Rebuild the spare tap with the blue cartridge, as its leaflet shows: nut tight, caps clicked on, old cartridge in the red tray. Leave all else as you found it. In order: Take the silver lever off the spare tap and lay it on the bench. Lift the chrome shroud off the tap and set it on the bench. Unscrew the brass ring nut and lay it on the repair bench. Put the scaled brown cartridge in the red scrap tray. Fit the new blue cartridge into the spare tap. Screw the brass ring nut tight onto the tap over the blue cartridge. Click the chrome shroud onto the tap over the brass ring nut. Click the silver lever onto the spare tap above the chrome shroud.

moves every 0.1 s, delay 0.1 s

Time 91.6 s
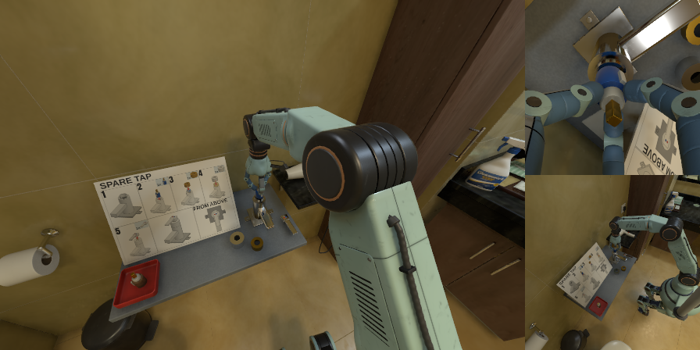C539 R497614377500600500428500431019t500483646i516510647m486509645e530532299

R500513500
R500512500
R501509499
hold
hold
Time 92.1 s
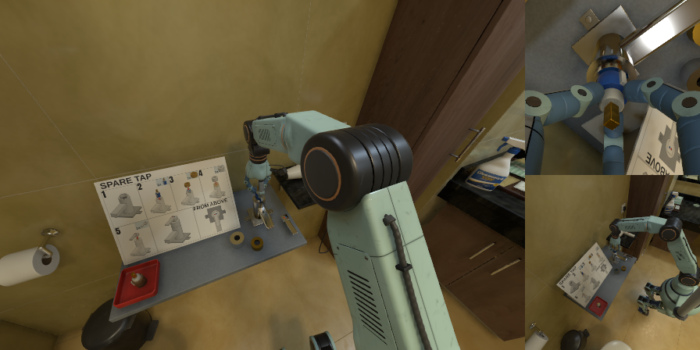C538 R497617377500600501428500430019t500483645i516510646m486509645e529533300

R501503499499503499500
R501499500499507499500
R501498500499513500500
R500499500500516500500
R500502500500511500500
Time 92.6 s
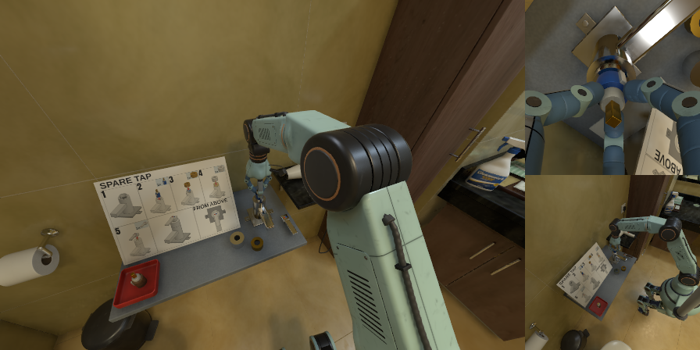C539 R497617377500600500418500443019t500483645i517510646m486509645e529533300

R500504500
R501506501
R500506501
R500503500
hold
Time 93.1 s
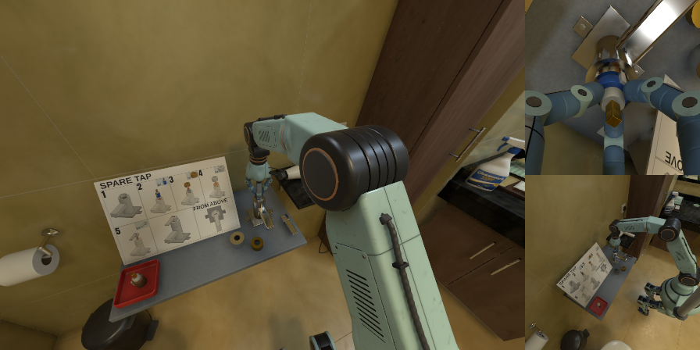C539 R497619377500600500416500446019t500483646i517510646m486509645e529533300

hold
Rt500506497i490494495m507494496
Rt500500499i496498498m501498499
Rt500493501i503502500m494502501
R500497500t500491501i506504500m491504501
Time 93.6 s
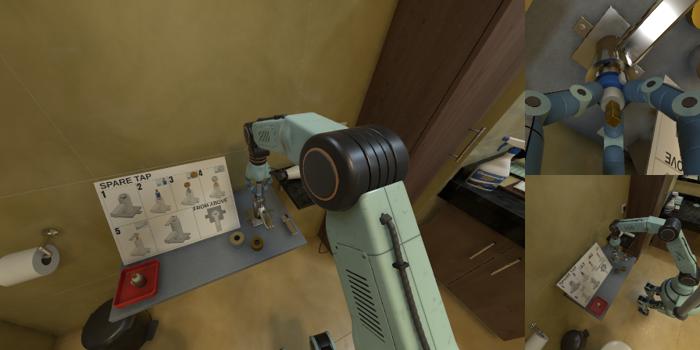C539 R497619377500600500416500446021t500481646i516509646m486509645e529533300

R500486500500499500500t500491501i507504500m490505501
R500477498500496500500i506503501
R500480489500489500500t500487500i513507500m487507500
R499490476500480500500
R498502461500472500500
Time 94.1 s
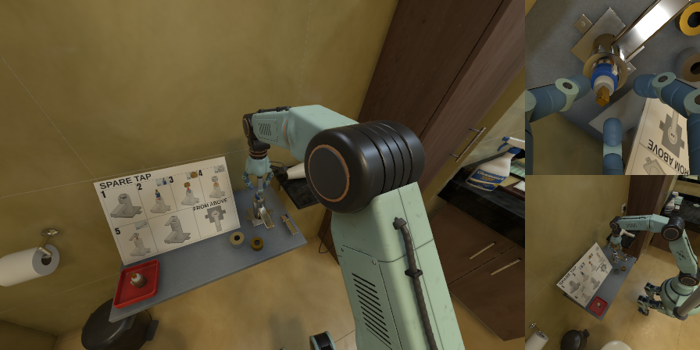C539 R497611372500600500426500433053t500465647i530517647m470517646e531529295

R498513449500467500500
R498525448500465500500i501501500
R498535452499463500500
R498543462499465500500
R499549471500469500500
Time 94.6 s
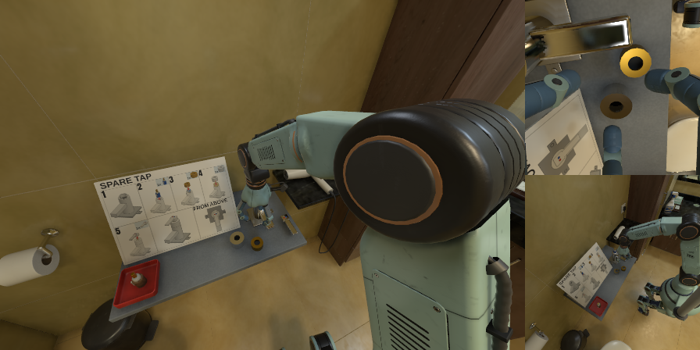C539 R496627347500600500483500402061t500462646i533519646m467519646e533520283

R500547482500477500500
R500539491499485500500
R500523497
R500508499500498500500
hold
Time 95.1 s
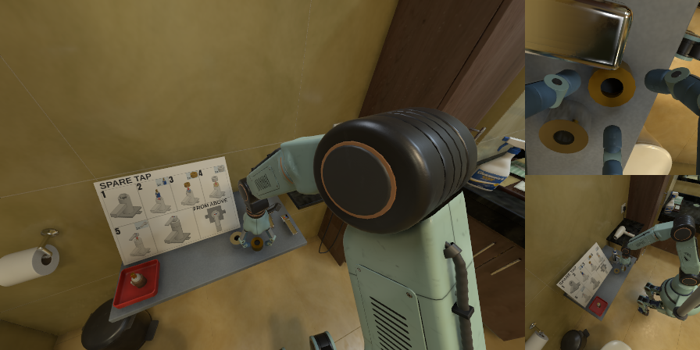C539 R496643342501600500508500400061t500462646i533519646m466519646e530524287

hold
R500510500
R499519500
R499520500t500509498i489494497m510494497
R500515499t500502500i498499500m503499500
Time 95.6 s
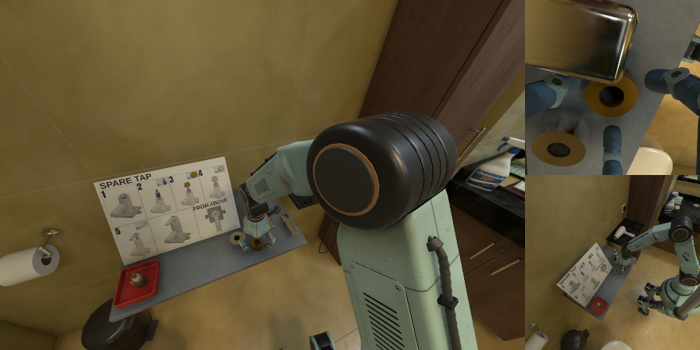C539 R495649342501600500508500400057t500463646i532518646m468518646e528526290

R501508499t500512497i485491496m515491496
Rt500497501i503502502m497502502
Rt500497501
Rt500503500i495497500m504498500
Rt500521493i475485488m525485489
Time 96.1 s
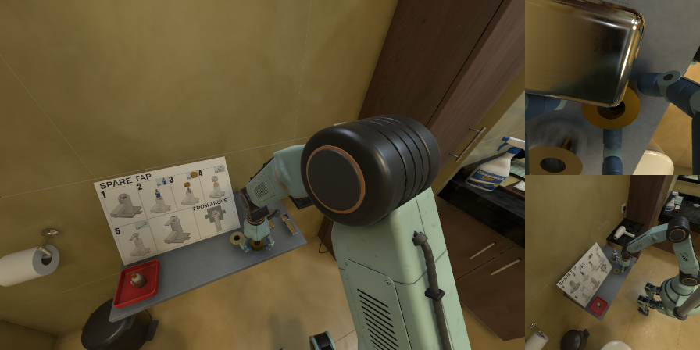C539 R495652341501600500508500400051t500466646i528517647m471517646e527527291

Rt500534484i460477473m540477474
Rt500504499i495497498m505497498
Rt500518493i479488489m522488489
Rt500531485i465479476m536479476
Rt500535481i460476469m541476469
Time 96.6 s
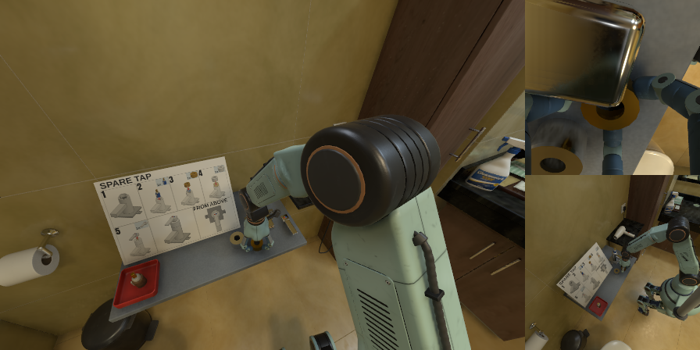C539 R495652341500600500508500400040t500471645i523513645m476514645e527527291

hold
R500500500i461477470
hold
Rt500534481
R500497500
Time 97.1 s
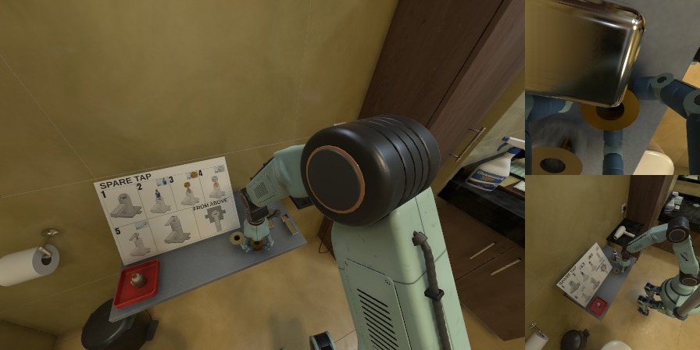C539 R495652341500600500508500400039t500471645i522513645m476514645e527527291

R500481501
R500462502500500501500
R500447506
R500441513500500500500
R501441523
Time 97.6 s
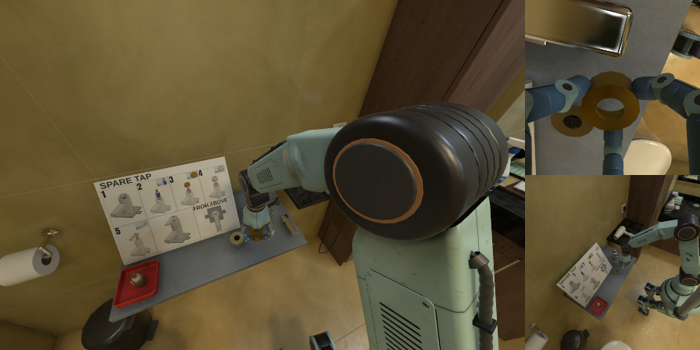C538 R495630344500600500508500400039t500471645i522513645m476514645e533520282

R501445533500499500500
R502454544
R502465553499499500500
R503481555m539475469
R503496550500499500500
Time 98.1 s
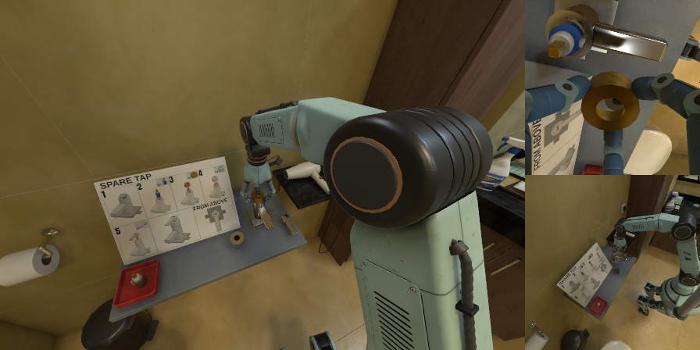C539 R497608368500600499509499400039t500471645i522513645m476514645e532526292

R502511534
R500521515501499500500
R500524504
R500521500
R500512500
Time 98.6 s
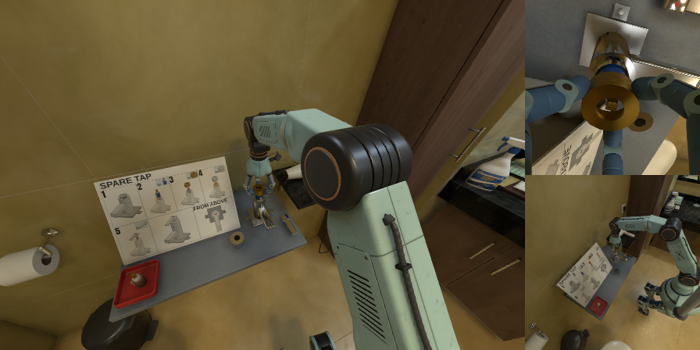C539 R497617377500600500511500401039t500471645i522513645m476514645e529533300

hold
hold
hold
R500500499
R500502499
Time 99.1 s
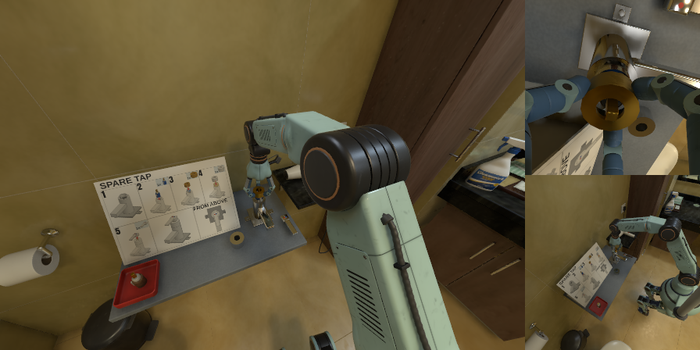C539 R497618377500600500511500401039t500471645i522513645m476514645e529533300

R500505499
R500507500
R500508500
R501508500
R501505500
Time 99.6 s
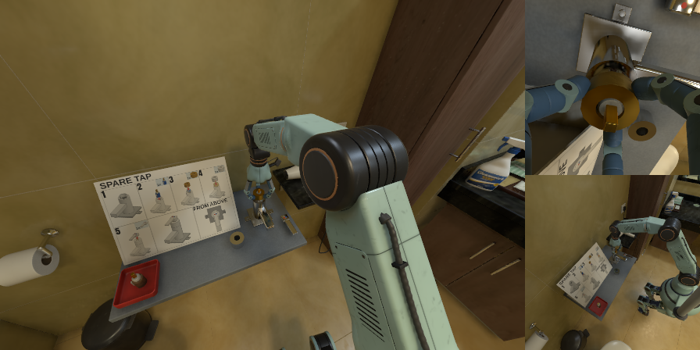C539 R497622377500600500511500401039t500471645i522513645m476514645e529534301

R500501500
hold
R500501500500500499500
hold
hold
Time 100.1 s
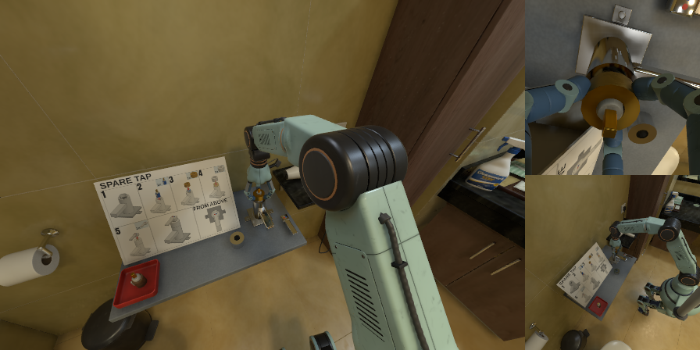C539 R497622377500600500511500401039t500471645i522513645m476514645e529534301

R500501500500524500500
R500501500500549500500
R500501500500558500500
R500501500500558500500
R500501501499558500500i461477471m539474469
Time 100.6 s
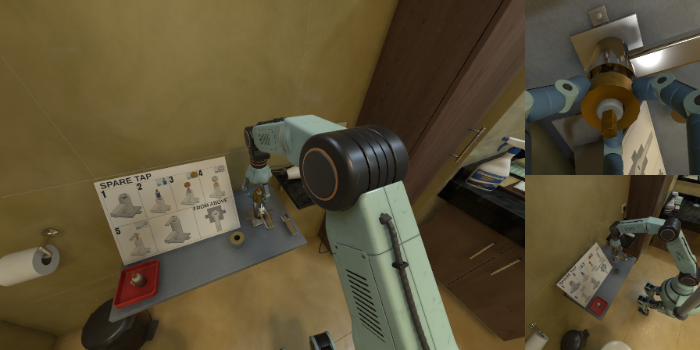C539 R497622377500600501436500423039t500471645i522513645m476514645e529533300

R501501501499558500500
R501501501500559499500
R501501500500558499500
R501501500500558500500
R501501500499559500500
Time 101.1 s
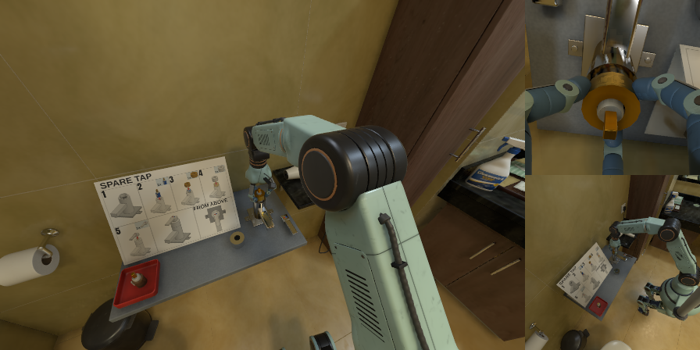C539 R497622377500600501402500522039t500472645i522514645m476515645e529534301

R502501500499558500500
R502501500500559500500
R502501500500558499500
R502501500499557500500
R501501499500558500500
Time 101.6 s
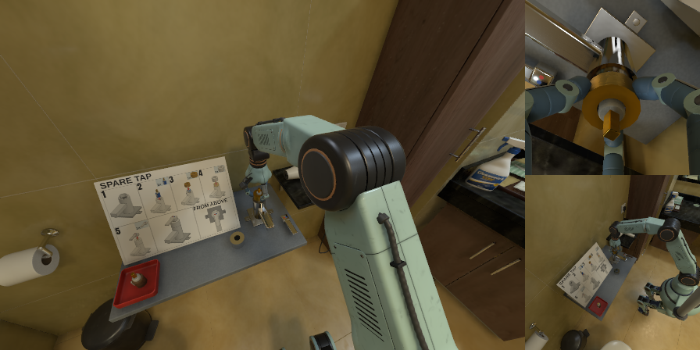C539 R497622378500600500473500596039t500472645i523514645m477515645e529534301

R501501499500559500500
R501501499499558500500
R501501499499558500500
R501501499500558499500
R501501499500559499500
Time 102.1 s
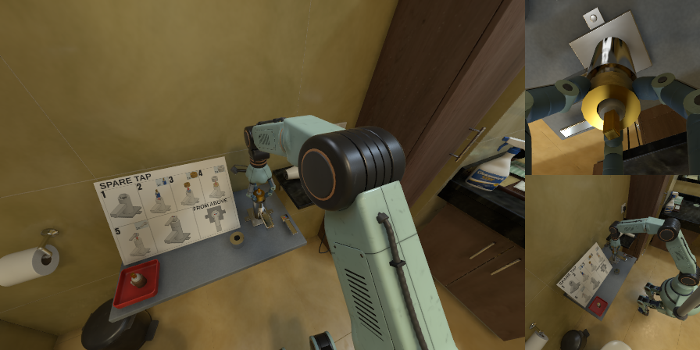C539 R497622378500600500574500568039t500472645i523513645m477515645e529534301

R500501499500559500500
R500501499500559500500m538473468
R500501499500559500500
R500501499500558500500
R499501499500559500500
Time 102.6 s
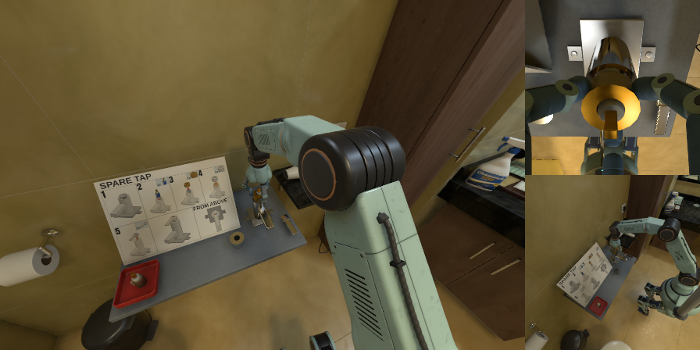C539 R497622378500600500593500464039t500472645i522513645m476514645e529534301

R499501499500554500500
R499501500500534500500
R499501500500512500500
hold
hold
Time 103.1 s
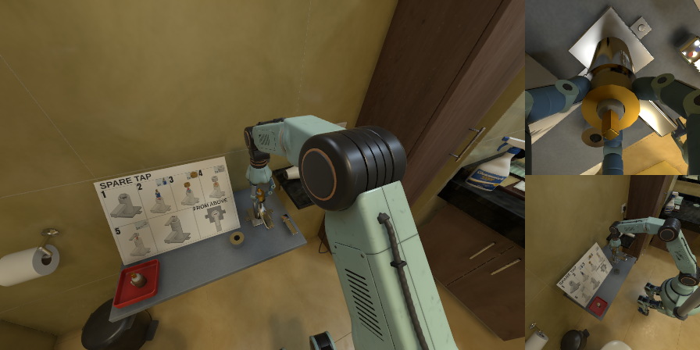C539 R497622377500600500563500422039t500472645i522514645m476514645e529534301

Rt500526487i469482480m532479479
R499501500500499500500t500509496i488493495m512491495
Rt500499500i501500500m499500500
R499501500500495500500t500497500i502501500m498501500
R499501500500474500500t500497500i503502500m497502500
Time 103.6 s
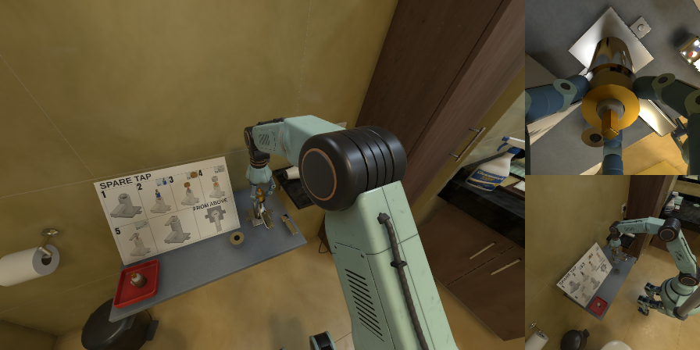C539 R497622377500600500565500424044t500469645i524515646m474515646e529534301

R499501500500453500500
R499500500500444500500
R500499500500442500500t500501500
R500499500499442501500
R500500500499442501500
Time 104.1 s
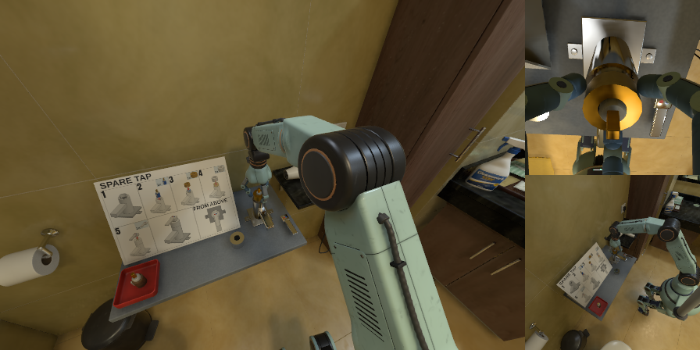C539 R497622377500600500599500513048t500468645i526516646m472516645e529534301

R500500501500442500500i501500500m499500500
R500500500500443500500
R500500500500442500500i502501500
R500500500500442501500t500498501i503501501m499501501
R500499500500442501500t500497501m498501501
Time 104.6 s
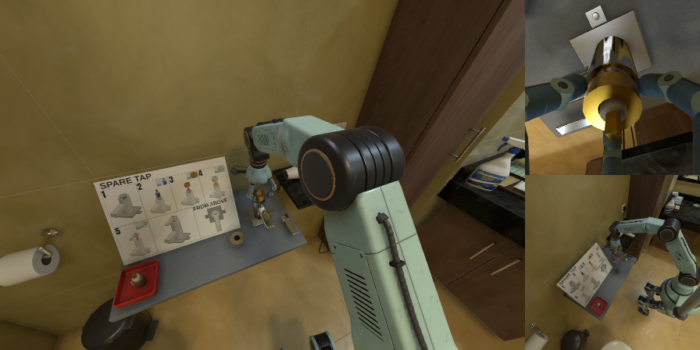C539 R497622377500600500534500594049t500468645i528517646m471517646e529534301

R500499500500441500500t500497501i502501501
R500500500500442500500
R500500500500441500500
R500500500500442500500i501500500
R500500500500442500500
